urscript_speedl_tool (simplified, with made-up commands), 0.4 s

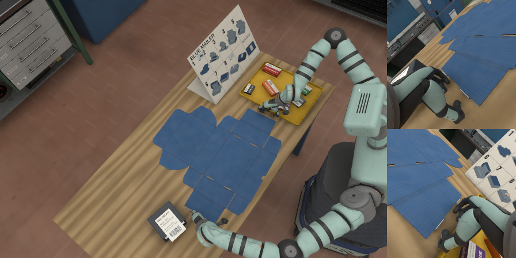R 231 1418 845, 3 98 -17, -89 11 44, 29, tips 13 11 91, 13 67 91, 6 36 62. L -105 1418 333, 12 99 7, 70 -4 -71, 29, tips 13 -11 90, 13 -68 91, 5 -37 63. Base. Camera 1423, -9 87 48, 99 10 0

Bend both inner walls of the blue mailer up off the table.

right: speedl(in_tool([-0.002, 0.002, 0.016, 0.00, 0.00, 0.00]), a=5)
right: rq_move(166)
right: set_thumb([0.000, 0.000, 0.000])
right: set_index([0.000, 0.000, 0.000])
right: set_middle([0.000, 0.000, 0.000])
left: speedl(in_tool([0.000, 0.000, 0.016, 0.00, 0.00, 0.00]), a=5)
left: rq_move(164)
left: set_thumb([0.000, 0.000, 0.000])
left: set_index([0.000, 0.000, 0.000])
left: set_middle([0.000, 0.000, 0.000])
set_base([0.000, 0.000, 0.000])
